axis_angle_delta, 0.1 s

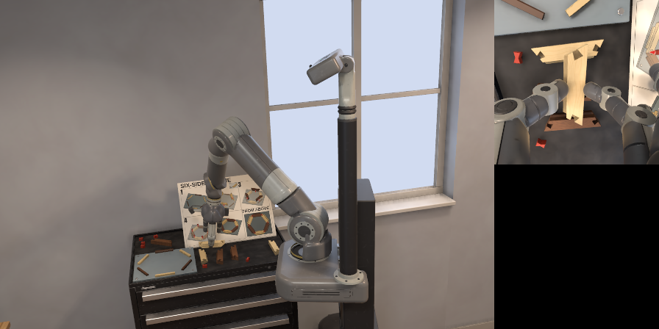R 484 -355 81, 16 -4 -99, 16 -98 7, 18, tips 0 -22 175, 30 95 176, 0 19 178, -30 95 176. Base. Camera 15 1476 1007, 15 -94 -30, -99 -13 -7

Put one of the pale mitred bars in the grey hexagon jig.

position: 2.3 0.3 0.0; rotation: -0.05 -0.02 -1.00 9.0; gripper: 0.3; thumb: 0.0 0.6 -0.3; index: 0.0 0.0 0.0; middle: 0.0 -1.1 -0.4; ring: 0.0 -0.1 0.0
